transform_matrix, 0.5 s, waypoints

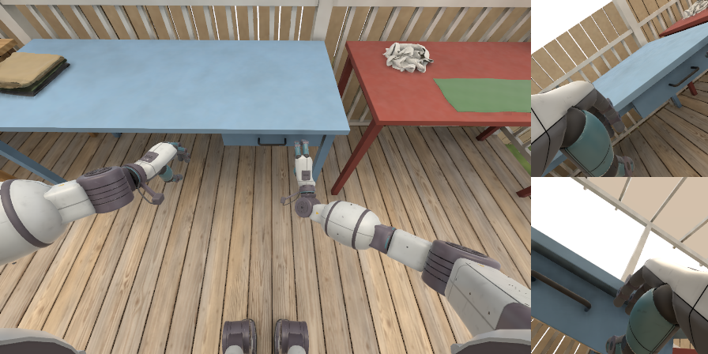R 761 -142 711, 97 3 -25, 25 0 97, 48, tips 20 23 152, 32 93 155, 5 91 155. L 584 286 838, 33 -8 -94, -92 20 -34, 43, tips 22 -26 153, 30 -89 154, 6 -90 154. Base. Head 0 58. Camera 199 0 1393, 53 0 -85, 0 -100 0
right matrix: -0.027 0.248 0.968 0.761 1.000 0.001 0.028 -0.142 0.006 0.969 -0.248 0.711; gripper: 0.048; thumb: 0.020 0.023 0.152; index: 0.032 0.093 0.155; middle: 0.005 0.091 0.155
left matrix: -0.218 -0.918 0.331 0.584 -0.976 0.203 -0.081 0.286 0.007 -0.341 -0.940 0.838; gripper: 0.043; thumb: 0.022 -0.026 0.153; index: 0.030 -0.089 0.154; middle: 0.006 -0.090 0.154
base: 0.000 0.000 0.000
head: 0.001 1.012

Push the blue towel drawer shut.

right matrix: -0.074 0.412 0.908 0.668 0.997 0.028 0.068 -0.158 0.003 0.911 -0.413 0.726; gripper: 0.047; thumb: 0.021 0.024 0.153; index: 0.030 0.092 0.155; middle: 0.006 0.091 0.155
left matrix: -0.218 -0.918 0.331 0.584 -0.976 0.203 -0.080 0.286 0.006 -0.340 -0.940 0.838; thumb: 0.021 -0.026 0.153; index: 0.030 -0.090 0.154; middle: 0.006 -0.090 0.155
head: 0.002 1.012
